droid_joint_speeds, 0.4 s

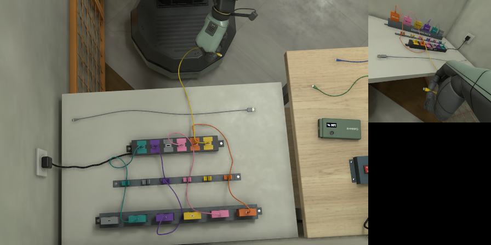R joints -26 -4 136 -32 -105 56, 472 88 900, 12 13 -99, 74 -67 0, 0, tips 22 47 128, 25 65 130, 8 54 76, -13 51 68. Torso joints 618. Base. Camera 989 -57 2269, -20 1 -98, 6 100 0

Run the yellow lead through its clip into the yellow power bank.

[0.00, -0.01, -0.01, 0.00, 0.02, 0.01, 1.00, 0.000, 0.000, 0.000, 0.000, 0.000, 0.000, 0.000, 0.000, 0.000, 0.000, 0.000, 0.000, 0.095, 0.000, 0.000, 0.000]
